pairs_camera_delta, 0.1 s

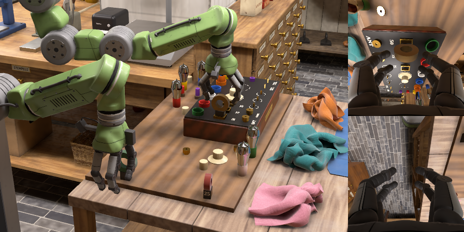R -134 146 1257, 0 90 43, 38 -40 84, 40, tips 18 -28 146, 18 28 146, -18 28 146, -18 -28 146. L 148 -63 1695, 7 80 59, -94 -14 31, 68, tips 18 43 146, 18 -42 147, -18 -38 147, -18 38 147. Base. Camera 821, 0 -90 -43

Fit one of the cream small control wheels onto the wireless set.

R: rotation rx=+0.0 ry=+0.0 rz=-0.1 grip=+1 thumb thumb_x=+0 thumb_y=+0 thumb_z=+0 index index_x=+0 index_y=+0 index_z=+0 middle middle_x=+0 middle_y=+0 middle_z=+0 ring ring_x=+0 ring_y=+0 ring_z=+0 | L: position x=-1 y=-20 z=-12 rotation rx=+0.0 ry=+0.2 rz=+0.1 grip=-6 thumb thumb_x=+0 thumb_y=-3 thumb_z=+0 index index_x=+0 index_y=+2 index_z=+0 middle middle_x=+0 middle_y=+0 middle_z=+0 ring ring_x=+0 ring_y=+0 ring_z=+0 | base forward=+0 left=+0 turn_left=+0.0
